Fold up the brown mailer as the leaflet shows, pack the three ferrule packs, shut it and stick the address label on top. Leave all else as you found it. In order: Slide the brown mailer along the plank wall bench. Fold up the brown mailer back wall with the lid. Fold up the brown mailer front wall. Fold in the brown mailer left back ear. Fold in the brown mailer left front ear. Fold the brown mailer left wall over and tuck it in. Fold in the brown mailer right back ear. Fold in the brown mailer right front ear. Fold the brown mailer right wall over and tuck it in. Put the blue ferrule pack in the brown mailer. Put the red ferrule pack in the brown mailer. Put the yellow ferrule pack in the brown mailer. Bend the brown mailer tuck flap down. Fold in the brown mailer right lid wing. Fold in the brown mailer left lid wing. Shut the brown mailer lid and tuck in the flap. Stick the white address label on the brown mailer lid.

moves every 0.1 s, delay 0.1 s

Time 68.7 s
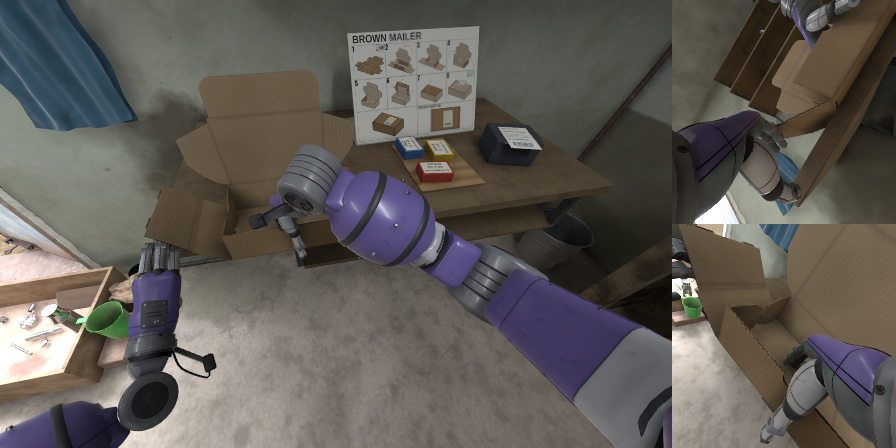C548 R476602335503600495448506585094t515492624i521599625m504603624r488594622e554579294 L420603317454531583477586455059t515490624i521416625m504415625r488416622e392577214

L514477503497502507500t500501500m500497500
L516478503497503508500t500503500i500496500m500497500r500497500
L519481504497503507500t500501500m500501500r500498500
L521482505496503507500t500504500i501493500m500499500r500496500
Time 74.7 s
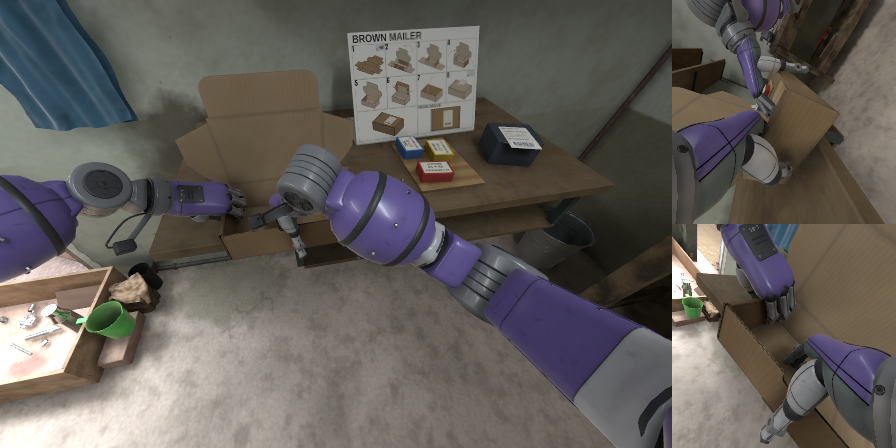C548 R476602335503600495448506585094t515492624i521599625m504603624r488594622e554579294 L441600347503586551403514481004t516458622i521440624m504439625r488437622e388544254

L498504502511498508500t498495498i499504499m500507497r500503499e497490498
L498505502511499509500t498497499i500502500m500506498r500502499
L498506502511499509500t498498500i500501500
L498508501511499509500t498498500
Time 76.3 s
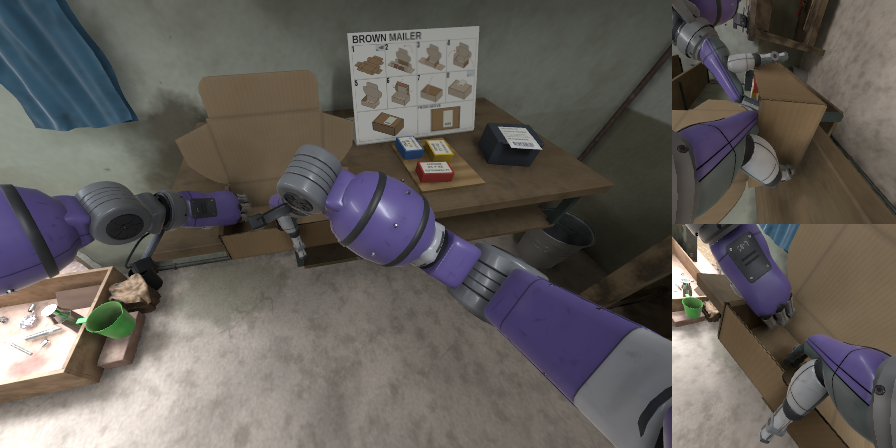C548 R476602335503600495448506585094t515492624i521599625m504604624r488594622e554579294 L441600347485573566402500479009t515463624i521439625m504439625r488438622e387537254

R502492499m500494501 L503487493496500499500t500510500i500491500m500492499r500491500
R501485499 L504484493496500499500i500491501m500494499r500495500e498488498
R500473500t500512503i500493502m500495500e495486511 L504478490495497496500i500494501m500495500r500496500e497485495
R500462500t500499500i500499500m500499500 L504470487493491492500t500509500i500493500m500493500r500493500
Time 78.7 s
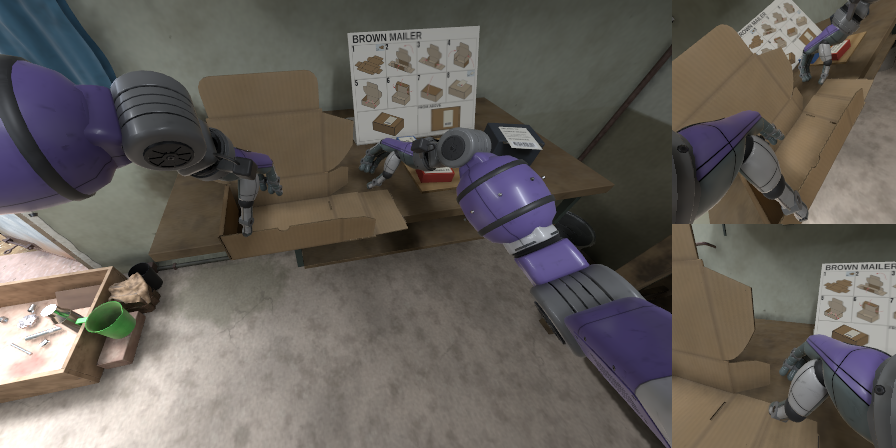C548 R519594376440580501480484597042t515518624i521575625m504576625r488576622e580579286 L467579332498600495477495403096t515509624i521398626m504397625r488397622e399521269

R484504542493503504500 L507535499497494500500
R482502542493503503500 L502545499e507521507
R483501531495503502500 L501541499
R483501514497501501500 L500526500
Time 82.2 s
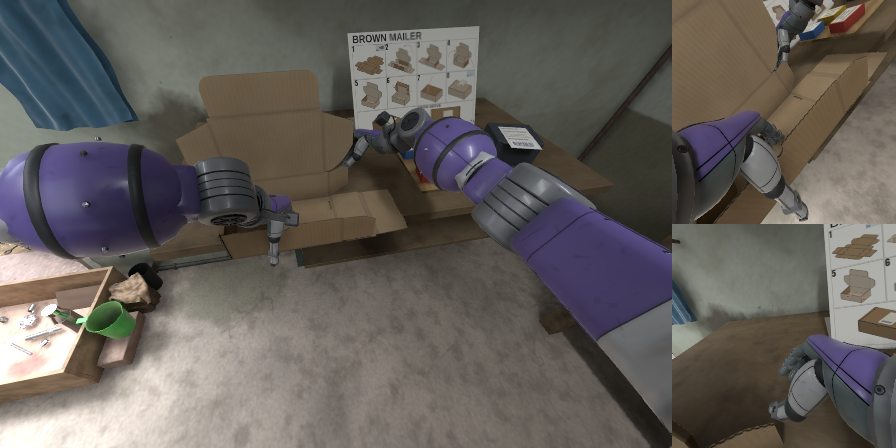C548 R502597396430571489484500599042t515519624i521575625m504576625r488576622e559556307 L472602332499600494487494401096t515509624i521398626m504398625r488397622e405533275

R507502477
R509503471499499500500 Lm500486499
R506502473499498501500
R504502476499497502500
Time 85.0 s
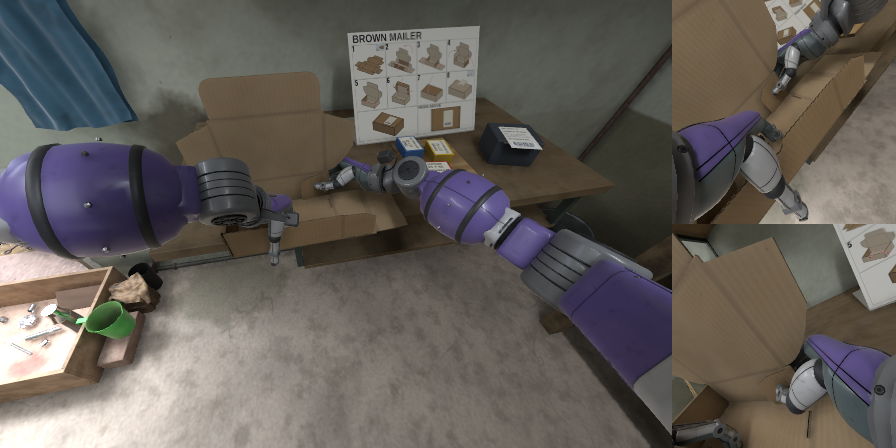C548 R488596369411542480478500598002t517542619i521559624m504560623r488561620e577571293 L472602333499600495486495401096t515509624i521398626m505392625r488397622e405533275

Rt500513495i499479492m501487496 Lm500510503
Rt500512496i498485495m500492497r500499500 Lm499510502
Rt500505498i499496499m500498499 Lm499510502
Rt500501499i500502499m500502499r500501500 Lm499511502
Rt500500499i500503499m500503499r500502500
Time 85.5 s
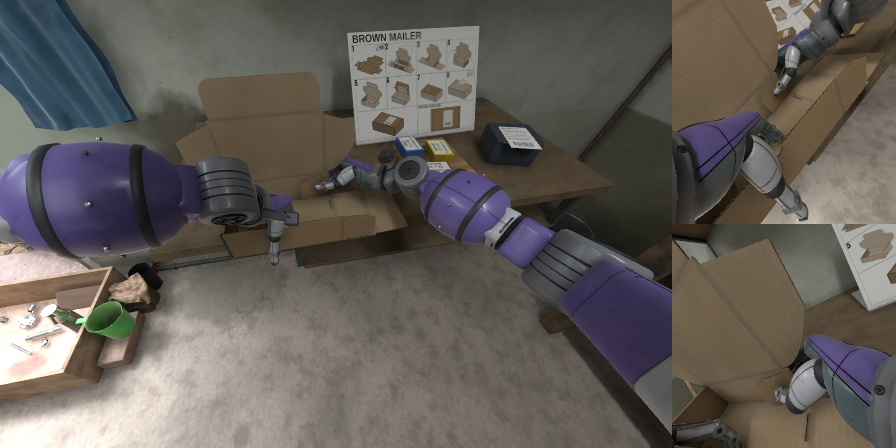C548 R488596369411542480478500598003t517540621i522557625m505558624r488560620e578571293 L472602333499600495486495401096t515509624i521398626m504394625r488397622e405533275

R499501500r500503500 Lm500511503
Lm500512503
R501500501500500499500t500498500i500502500m500502500r500503500 Lm500513503
R506500499501500497500t500496500i500504500m500504500r500504500
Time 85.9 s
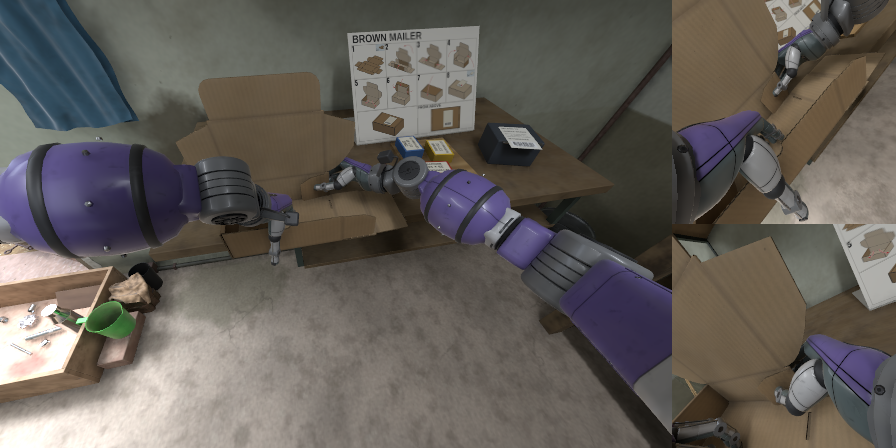C548 R488596369412542480478500598007t517539620i522560624m505561623r488563620e578571293 L472602333499600495486495401096t515509624i521398626m504394625r488397622e405533275

R512500498501500495500t500496500 Lm499514502
R519500500502500492500t500497500 Lm499514502
R523499502502500490500 Lm499515502
R524499503502500489500m500499500
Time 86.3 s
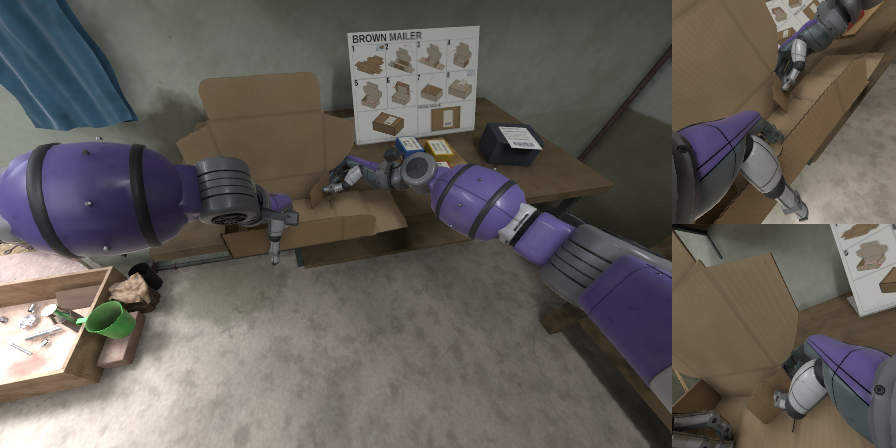C548 R494596368416550481478500598017t517534620i522566624m504566624r488567620e582568293 L472602333499600495486495401096t515509624i521398626m504395625r488397622e405533275

R525499501503500489500t499496502i500502501m500503501r500503500 Lm499515502
R528499491508499491500t499486503i499510501m500511501r500510501e527485490
R531498480514498492500t499484503i499513501m500513501r500512501e536487479
R532498474516498493500t499487502 Lm499515502
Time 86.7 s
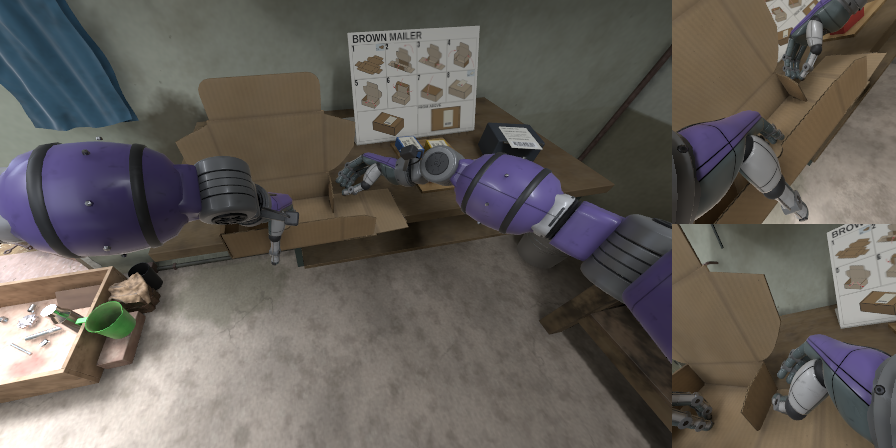C548 R506596366424563486477494597031t516526623i522572625m504572625r488573621e591562291 L472602333499600495486495401096t515509624i521398626m504396625r488397622e405533275

R531498473516498493500t499492501
R525500472514498491500i500502500 Lm500516503
R518501472513498488500
R514503471512498487500
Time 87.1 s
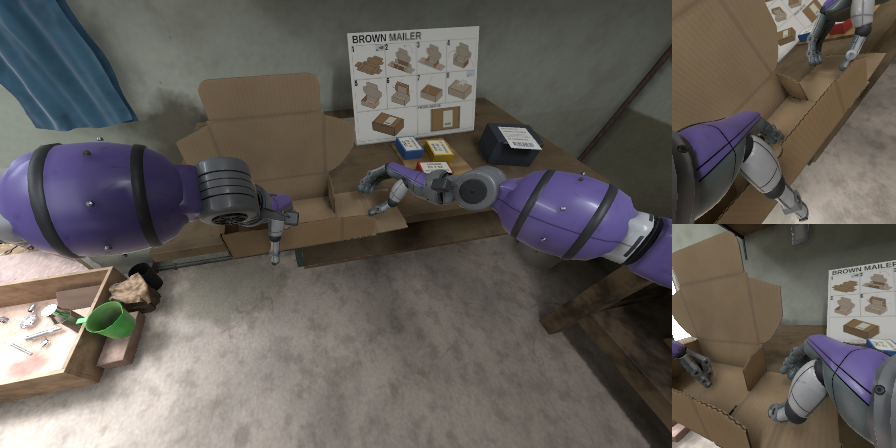C548 R519596355433574500473475593048t515515624i521579625m504578625r488579621e606557280 L472602333499600495486495401096t515509624i521398626m504396625r488397622e405533275

R513504470513499487500 Lm500517502
R513504471513499488500
R513504471512499487500
R511504472511498486500m500501500
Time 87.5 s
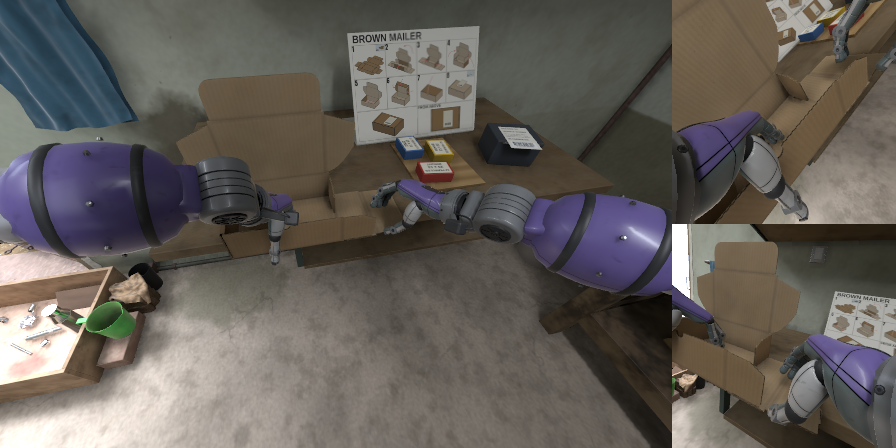C548 R525597343448584515466463587049t515515624i521579625m504579625r488579621e614554269 L472602333499600495486495401096t515509624i521398626m504396625r488397622e405533275

R509506472510498485500 Lm499517502
R506507472509498484500
R501509472508498483500 Lm499518502
R486511477506498485500
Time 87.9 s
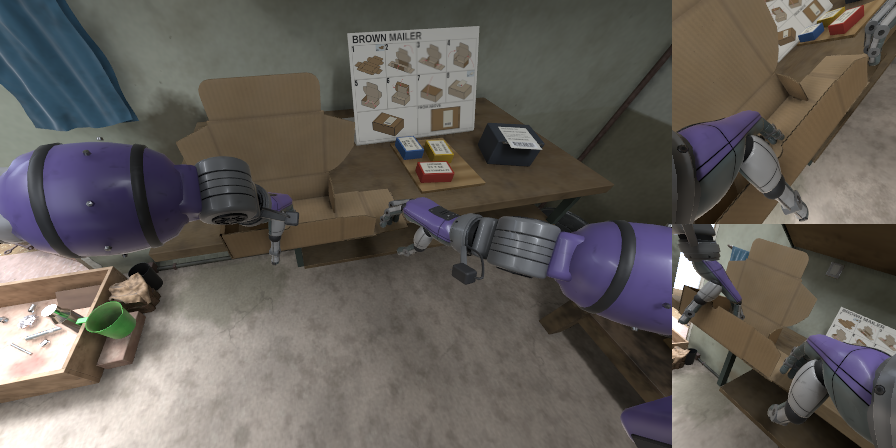C548 R530601330470591528454460579050t515515624i521579625m504579625r488579621e619551260 L472602333499600495486495401096t515509624i521398626m504396625r488397622e405533275

R473511482504497488500
R478507491
R490503497 Lm500512501
Lm500511502
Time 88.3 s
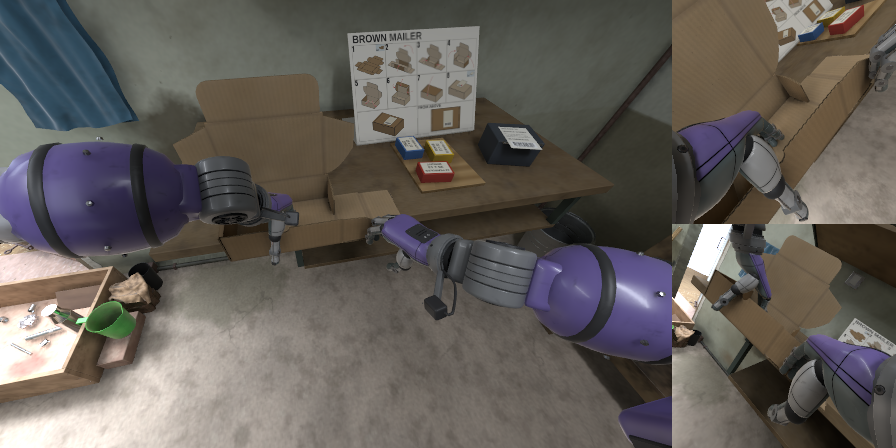C548 R522604325479593531448462577050t515515624i521579625m504579625r488579621e615560262 L472602333499600495486495401094t515509624i521398626m504402625r488397622e405533275

Lm500510502
Lm500509502
Lm500508502
R500500500 Lm500508502
Lm500507502
Lm500506502
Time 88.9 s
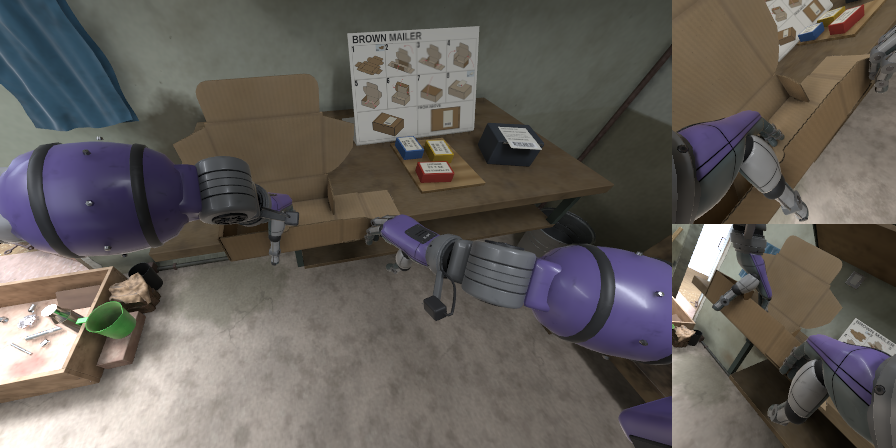C548 R522604325478593531448463577050t515515624i521579625m504579625r488579621e615560262 L472602333499600495486494401095t515509624i521398626m504401626r488397622e405533275

Lm500505502
R500501501500500499500
Lm500504502
R498500507500499500500 Lm500503502
R495500517
R493500524499498500500e491504516 Lm500502501
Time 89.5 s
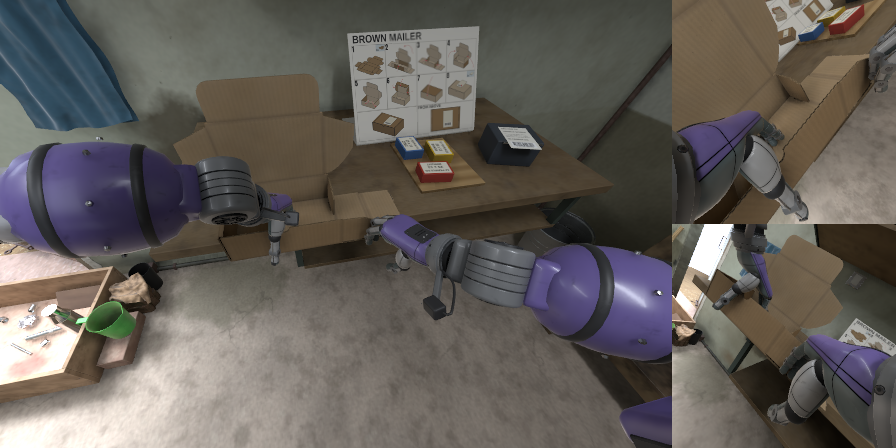C548 R522604326479593531447463576050t515515624i521579625m504579625r488579621e614561263 L472602333499600494486494401095t515509624i521398626m504400626r488397622e405533275

R492500525499498499500m499500501e491502518
R491498522497498498500e489502519 Lm501502501
R487495518494498495500 Lm500501502
R483492513492498493500m500502500
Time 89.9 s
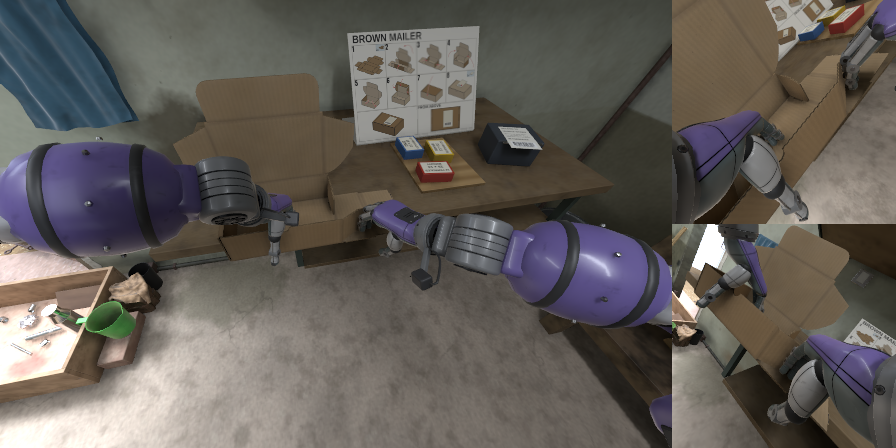C548 R518603336480594527444467576049t515515624i521579625m504578625r488579621e608563273 L472602333499600494486494401095t515509624i521398626m504400625r488397622e405533275

R480489509490498493500 Lm500500502
R480489504490498493500
R480489501491498493500m500499500
R479491498493498495500i500502500m500499500 Lm500499502
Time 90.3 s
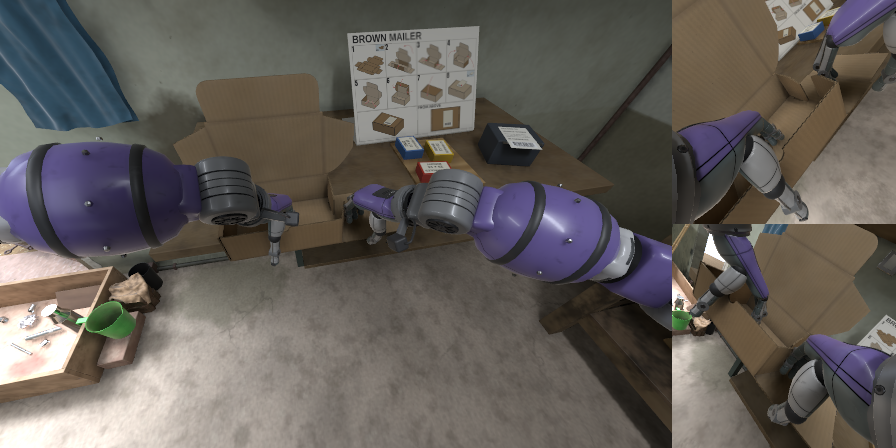C548 R512599338488598515440481577050t515515624i521578625m504580625r488579621e601563282 L472602333499600494486494401096t515509624i521398626m504399625r488397622e405533275

R479494495496498496500
R479496493497499497500 Lm500498502
R478496493498499498500
R479498494498499499500t500505500i500495500m500495500r500495500
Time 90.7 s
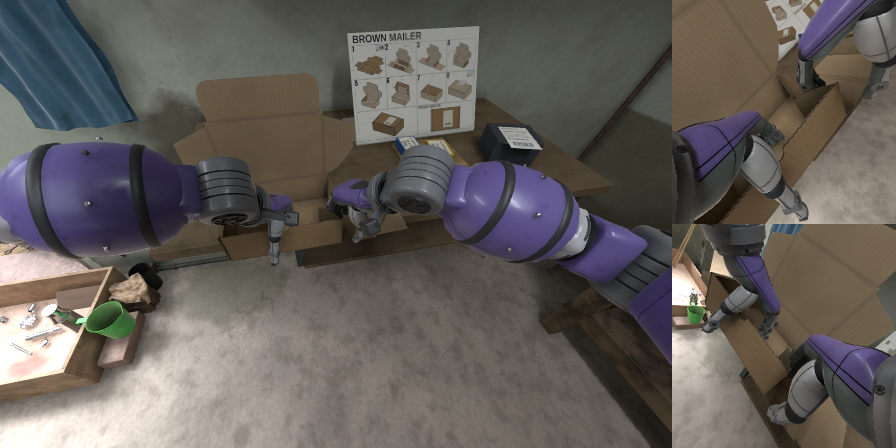C548 R503596336494600507437491577050t515515624i521580625m504579625r488579621e591564290 L472602333499600494486494401096t515509624i521398626m504399625r488397622e405533275

R480499496i500495500 Lm500497502
R485501498i500495500m500495500r500495500
R492501499t500504500i500502500m500495500r500495500
Rt500504500m500495500r500495500 Lm500496502
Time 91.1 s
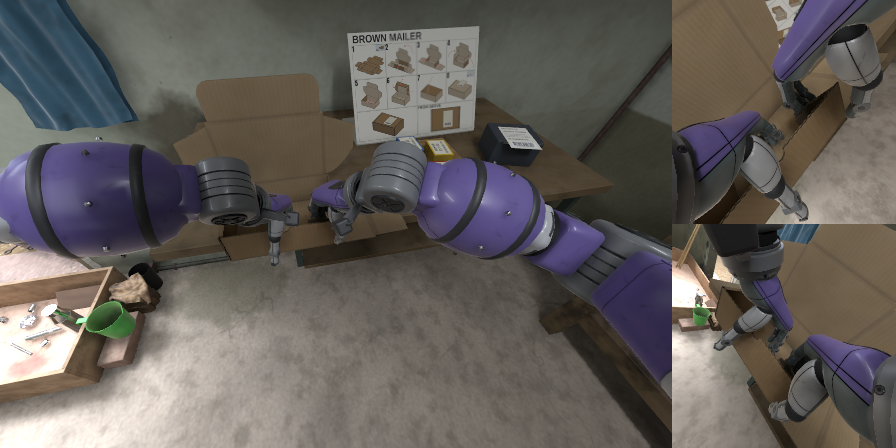C548 R495595333495600505436493577041t515519624i521575625m504574625r488575621e584566293 L472602333499600494486494401096t515509624i521398626m504399626r488397622e405533275

Rm500495500r500495500
Rt500504500m500495500r500495500 Lm500496501
Rt500504500m500495500r500495500 Lm500495501
Rt500504500m500495500r500495500
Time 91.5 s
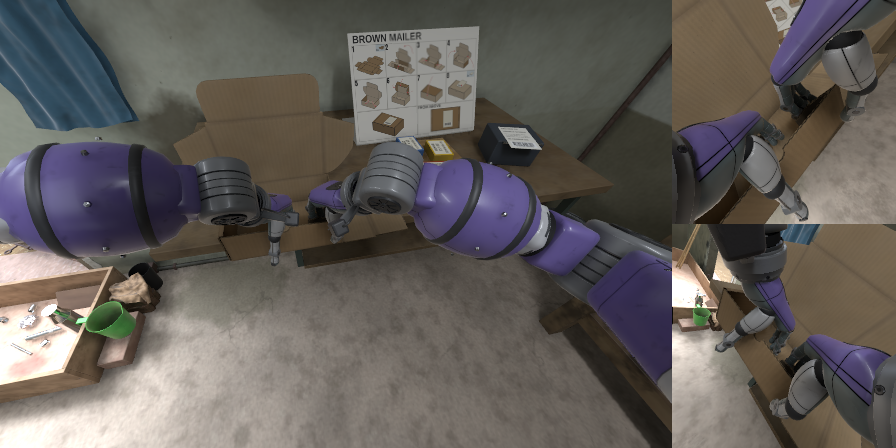C548 R495595333495600505436493577035t515523624i521578625m504568625r488568621e584566294 L472602333499600495486494401096t515509624i521398626m504399626r488397622e405533275

Rt500504500m500495500r500495500 Lm500495500
Rt500504500m500495500r500495500
Rt500504500m500495500r500495500 Lm500494500
Rt500504500m500494500r500495500
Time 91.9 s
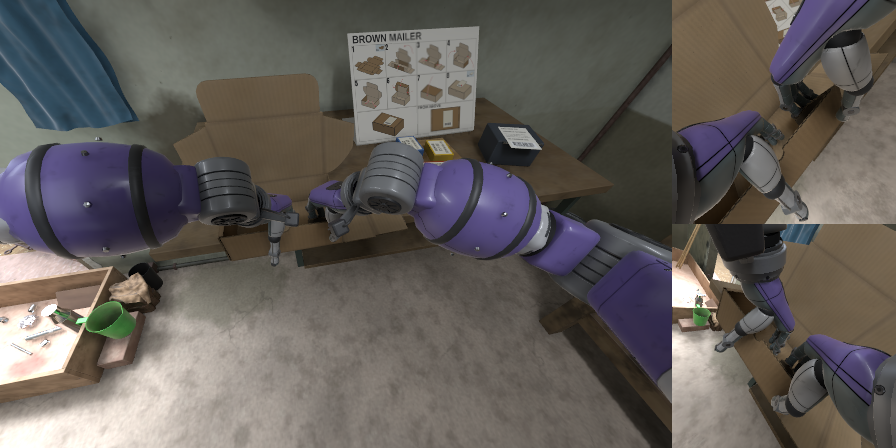C548 R495595333495600505436493577027t515528624i521578625m504562626r488562622e584566293 L472602333499600494486494401096t515509624i521398626m504398625r488397622e405533275

Rt500504500m500494500r500495500
Rt500504500m500494500r500495500
Rt500504500m500500499r500495500 Lm500494501
Rt500504499i500497500m500497499r500505500
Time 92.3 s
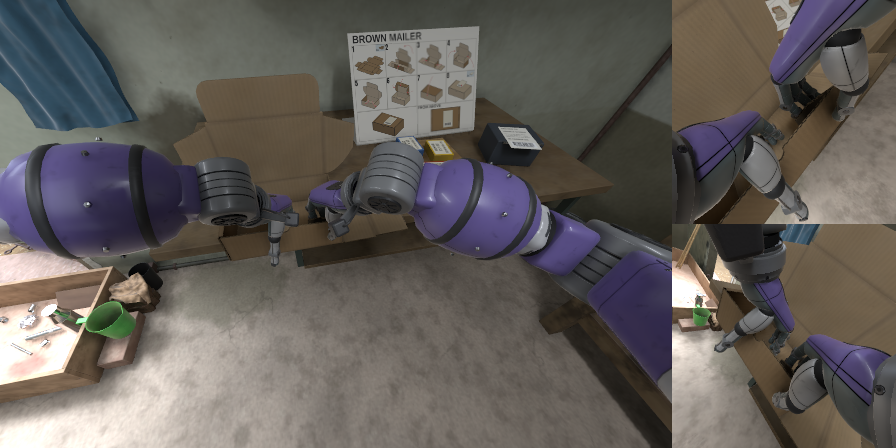C548 R495595333495600505436493577020t515532624i521578625m504556626r488556622e584566293 L472602333499600494486494401096t515509624i521398626m504398625r488397622e405533275

Rt501513495i500492499m501495497
Rt500506498i500496500m500497499r500503500
R500501502t500498500i500503500m500501500r500496500 Lm500493501
Rt500496501i500507500m500503501r500496500
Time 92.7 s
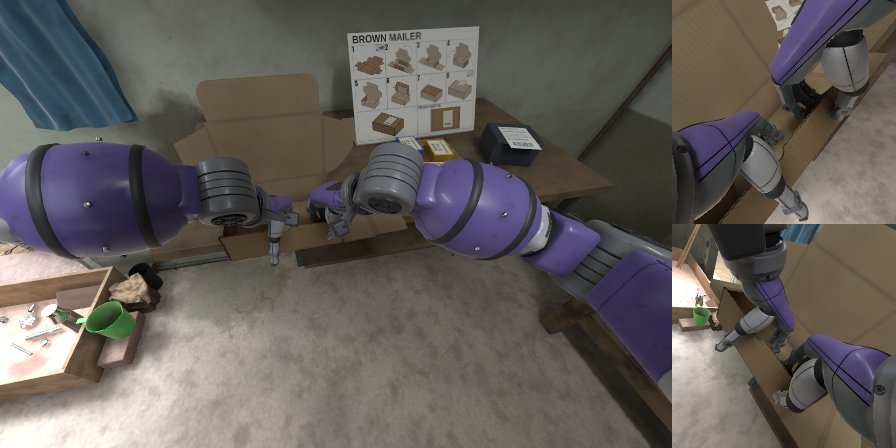C548 R495596333495600505436493577014t515535624i521573625m504555625r488559622e584566293 L472602333499600494487494401096t515509624i521398626m504398625r488397622e405533275

Rt500496501i500506500m500503501r500499500
Rt499497500i500504500m500503500r500502500
Rt500497500i500504500m500503500r500503500
Rt500497500m500503500 Lm501493501
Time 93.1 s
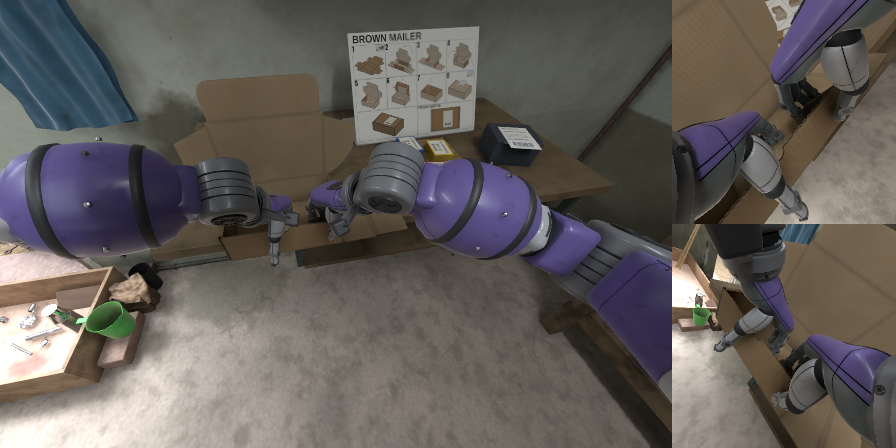C548 R495595333495600505436493577024t515531625i521580625m504558626r488557622e584566293 L472602333499600494486494401096t515509624i521398626m504398625r488397622e405533275

Lm501492501
R503501502t500493500i500504500m500506499r500506500
R510501505i500504500m500510499r500510500
R518501508t500493500i500506501m500512500r500513500e516491495 Lm500492500
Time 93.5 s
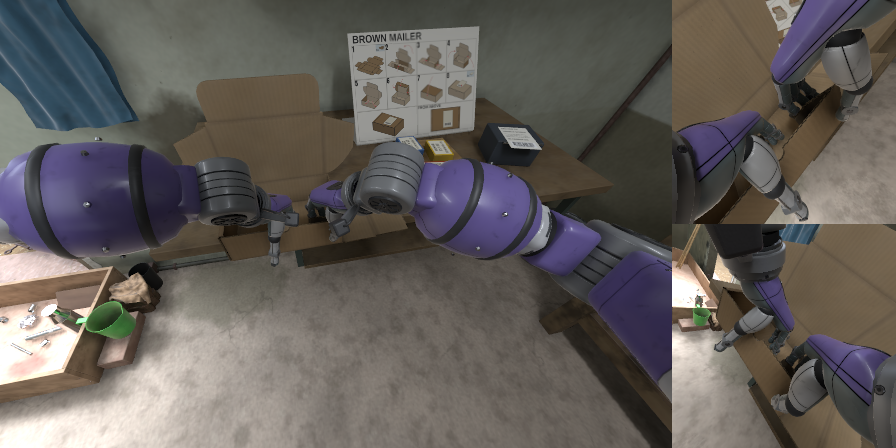C548 R496595334495600505436493577034t515525625i521585625m504564625r488562622e586566293 L472602333499600494487494401096t515509624i521398626m504398626r488397622e405533275

R523501509t500495500i501505500m500509500r500511500
R524501510
R525501511i501500500
R526504506502503501500t500495500i500503500m500504500r500505500 Lm500492500
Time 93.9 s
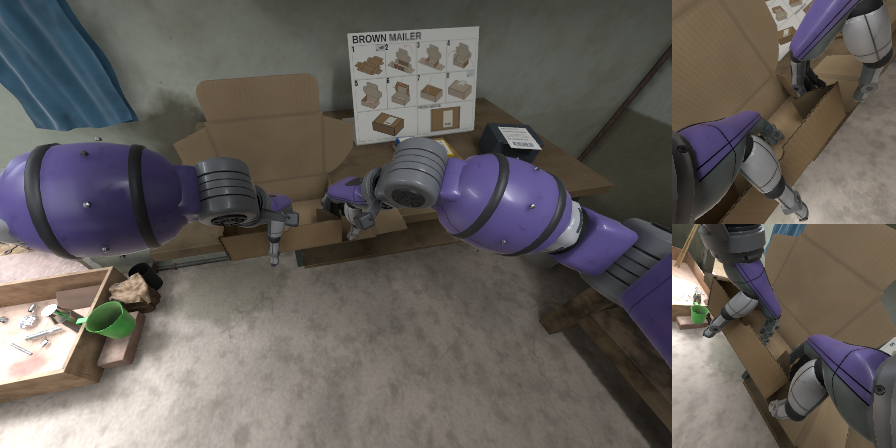C548 R504595337495600505436493577048t515520624i521591625m504574625r487574622e592563290 L472602333499600494487494401096t515509624i521398626m504398625r488397622e405533275

R527510496507509503500t500496500i500502500
R528514488510513504500i499501500 Lm500491500
R527514486510515505500i500498500
R527514486510515505500i500496500
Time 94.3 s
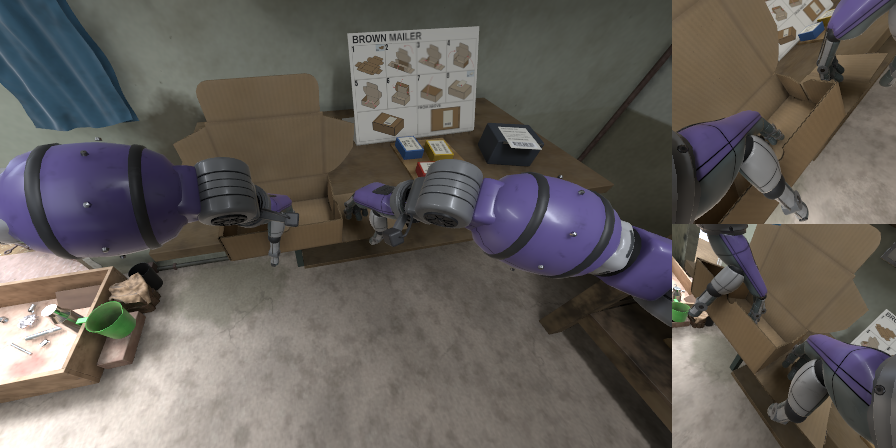C548 R517599335492598517448482583055t515516624i521592625m504578625r487579622e605563277 L472602333499600494487494401096t515509624i521398626m504397625r488397622e405533275

R527514486511515505500i500495500
R524515488512513504500i500495500
R519516490512512503500i500496500
R514517495514511502500i500496500
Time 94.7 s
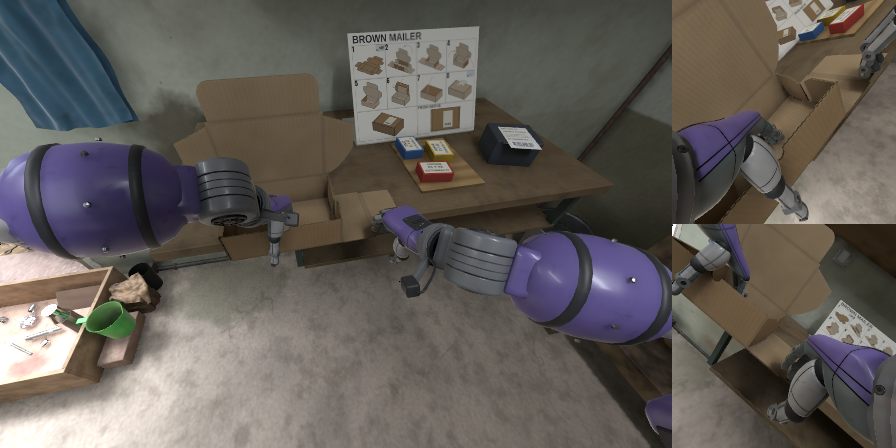C548 R527604330490594532466466588052t515516624i521587625m504578625r487579622e611563267 L472602333499600494487494401096t515509624i521398626m504397625r488397622e405533275

R507518500516509501500i500496500e495520484
R504520502517507499500i500495500
R502520503518507499500i500495500
R502520502517508499500i500496500 Lm500491500
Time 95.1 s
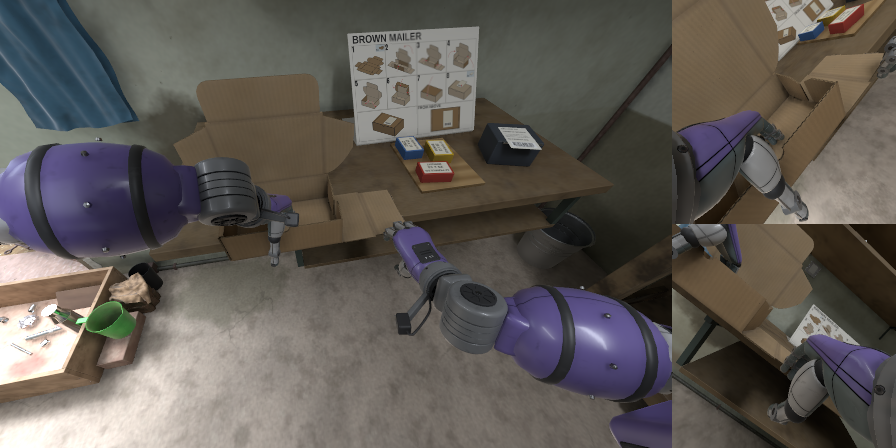C548 R531611329494584553478447582050t515515624i521582625m504578625r487579622e610571259 L472602332499600494487494401096t515509624i521398626m504397625r488397622e405533275

R502520502517508499500
R503518504518506498500t500497500i500501500m500503500r500503500
R502515506518503496500i500502500
R502512507517501494500t500498500m500502500r500502500
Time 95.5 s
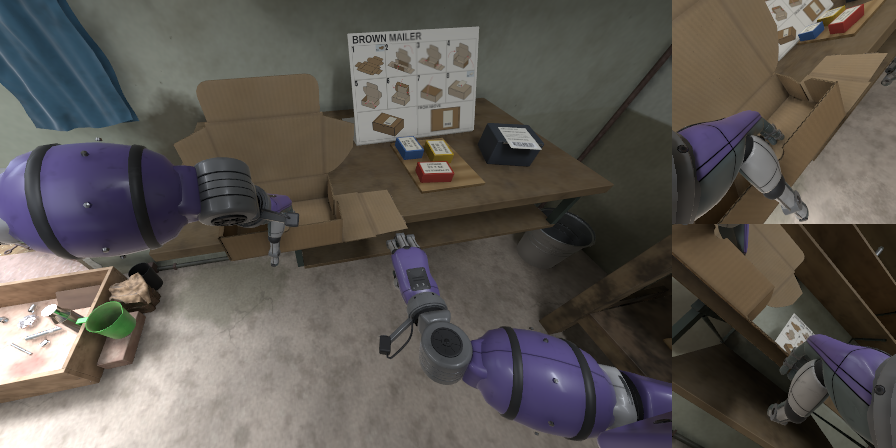C548 R533618331502568573485428568049t515515624i521579625m504579625r487579622e603583252 L472602332499600494487494401096t515509624i521398626m504397625r488397622e405533275

R503510509517499493500
R503509510516497492500
R503509510516497491500
R501507514513498493500
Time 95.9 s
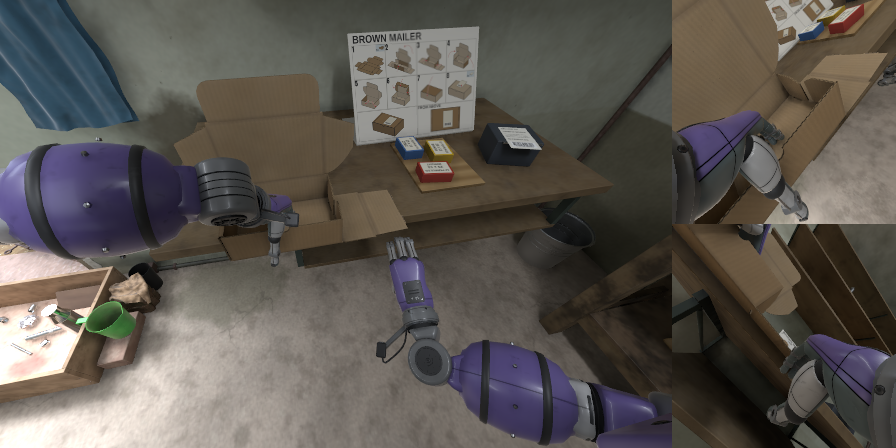C548 R534622334506547588477415547053t515513624i521580625m504581625r487581622e598588251 L472602332499600494487494401096t515509624i521398626m504397625r488397622e405533275

R498502520506499497500e491503513
R496500520
R498500511
hold
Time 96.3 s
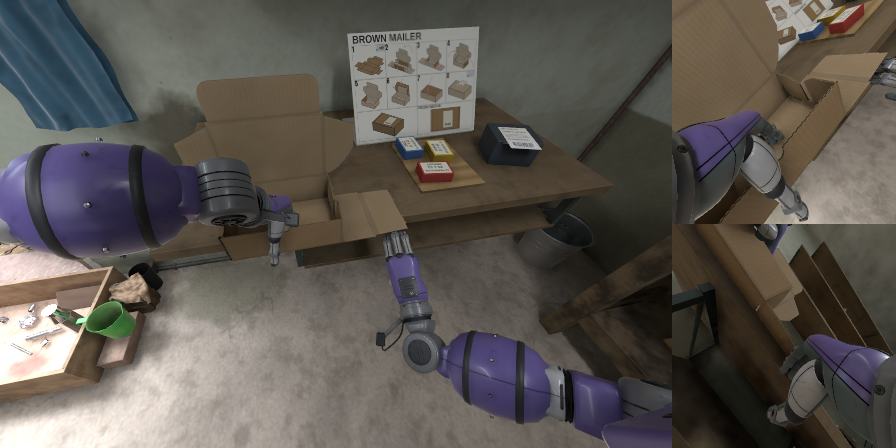C548 R533622342507536593471411536053t515513624i521580625m504581625r487581622e594590255 L472602332499600494487494401096t515509624i521398626m504397625r488397622e405533275

hold
hold
R503497484500500501500
R505491469499499503500
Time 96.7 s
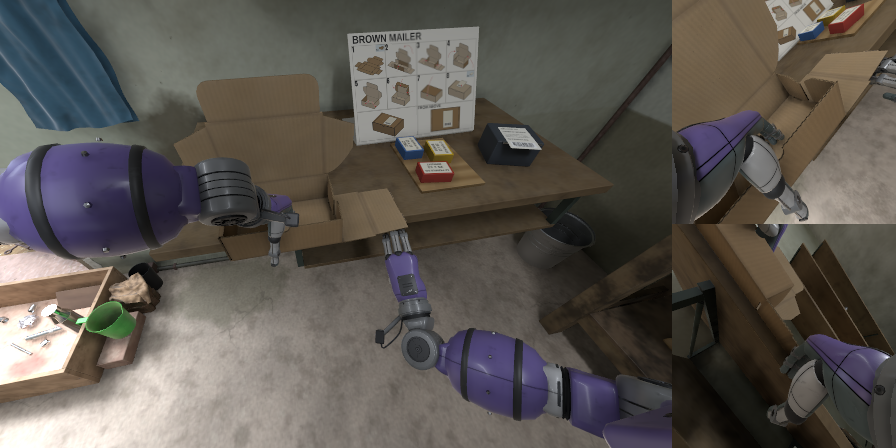C548 R533622342507536593471412537053t515513624i521580625m504581625r487581622e594590255 L472602333499600494487494401096t515509624i521398626m504397625r488397622e405533275

R501481473498499509500
R496472487497499515500
R493466494496498518500 Lm500491500
R492465497495497517500
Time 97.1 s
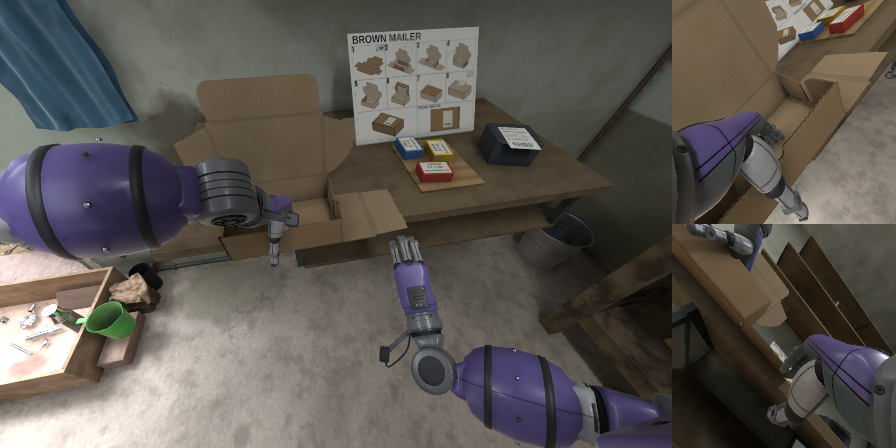C548 R533615331501539592482410539053t515513624i521580625m504581625r487581622e600586250 L472602333499600494487494401096t515509624i521398626m504397625r488397622e405533275

R489462504495494510500e512485509
R486457512495491504500e515479517
R484454517494489500500e514476521
R482456519494488499500
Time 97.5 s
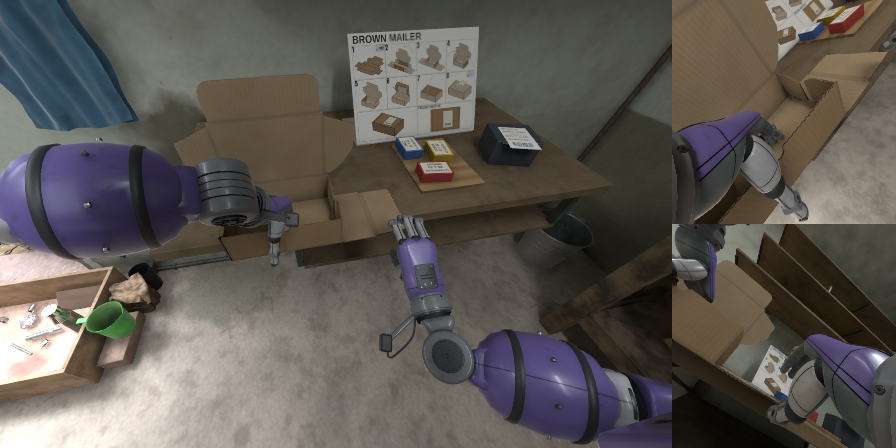C548 R527596333485546587492411546053t515513624i521580625m504581625r487581622e607577256 L472602332499600494487494401096t515509624i521398626m504397625r488397622e405533275

R476465527495490499500
R470477535497493499500
R467483539497495499500e475508533
R467483540497495499500e473504536
